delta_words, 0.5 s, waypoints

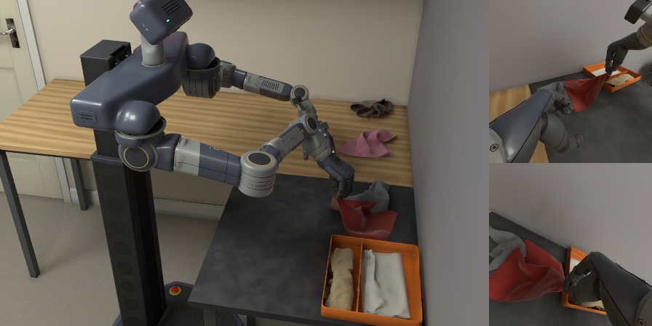R 278 978 1365, 5 100 -2, 89 -6 -45, 0, tips 14 39 125, 21 50 126, 4 50 126, -13 47 121, -28 49 110. L 230 1007 1610, -25 76 -60, -91 2 42, 50, tips 15 -14 125, 21 -79 125, 4 -79 125, -12 -80 122, -28 -82 109. Base. Camera 1129, -1 54 84, 100 1 0

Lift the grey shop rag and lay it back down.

R left 20 up 49 cw 2 tipleft 1t503523491i499487495m500494497r500500500l500500500 L right 0 tipaway 0 close 1t500500500i500500500r500500500l500500500 B499500500
